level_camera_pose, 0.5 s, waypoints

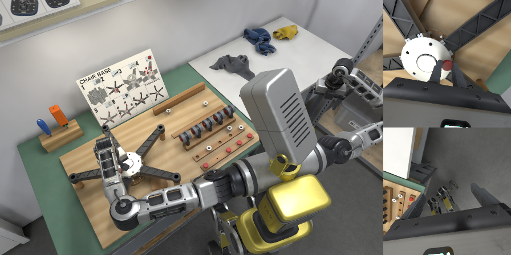R 576 866 747, 0 100 0, 96 0 -29, 110. L -326 1009 490, 0 100 0, -77 0 -64, 24. Base. Camera 1124, 0 81 58, 100 1 0
R644717437500600500596500471110 L418752372500600500423500436024 B500500500

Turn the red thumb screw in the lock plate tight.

L419752373500600500423500436039
